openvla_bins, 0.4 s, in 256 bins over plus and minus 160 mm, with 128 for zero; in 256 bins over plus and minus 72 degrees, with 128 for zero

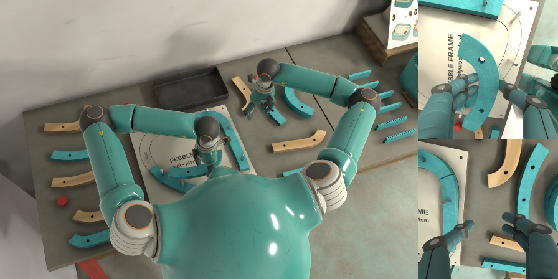R 173 -96 1481, -3 51 86, 84 -45 30, 48, tips 0 -33 146, 12 32 147, -12 32 147. L -13 91 1347, -3 52 86, 43 78 -46, 30, tips 0 24 145, 12 -23 147, -12 -24 146. Base. Camera 1325, 4 -51 -86

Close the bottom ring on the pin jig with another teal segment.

184 90 154 128 134 139 98 128 128 128 128 128 128 128 128 128 194 145 123 128 127 126 31 128 128 128 128 128 128 128 128 128 128 128 128
